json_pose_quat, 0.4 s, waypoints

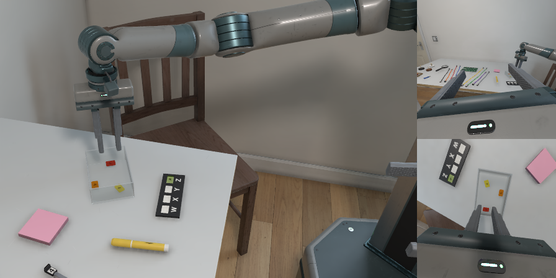R 731 -569 79, 5 9 -99, 89 -45 0, 31. L 616 71 312, 68 -73 -7, -71 -68 18, 128. Camera 1156 173 778, -56 -54 -62, -73 69 6
{"right": {"position": [0.731, -0.569, 0.079], "rotation": [0.027, -0.850, -0.524, -0.043], "gripper": 0.031}, "left": {"position": [0.616, 0.071, 0.312], "rotation": [0.327, 0.696, -0.228, 0.597], "gripper": 0.128}}

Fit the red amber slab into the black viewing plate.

{"right": {"position": [0.730, -0.575, 0.016]}, "left": {"rotation": [0.328, 0.695, -0.228, 0.598]}}
